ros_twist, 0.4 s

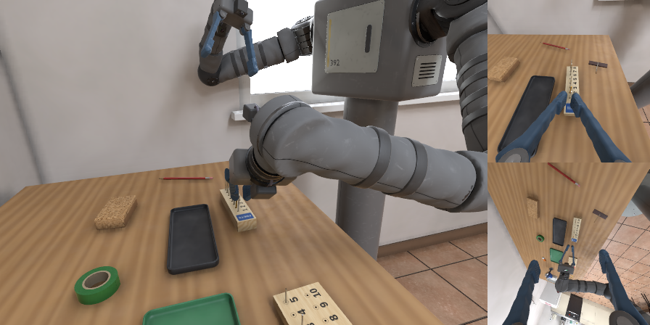R 413 -97 1141, 32 42 -85, -93 -4 -37, 124. L 506 110 888, -10 -77 -63, -95 26 -16, 9. Camera 729 560 1128, -43 -84 -33, -88 47 -5

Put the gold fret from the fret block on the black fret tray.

right_twist: {linear: {x: 0.000, y: 0.000, z: 0.000}, angular: {x: 0.00, y: 0.00, z: 0.00}}
right_gripper: {position: 0.124}
left_twist: {linear: {x: -0.013, y: -0.036, z: -0.003}, angular: {x: 0.00, y: 0.00, z: 0.03}}
left_gripper: {position: 0.009}
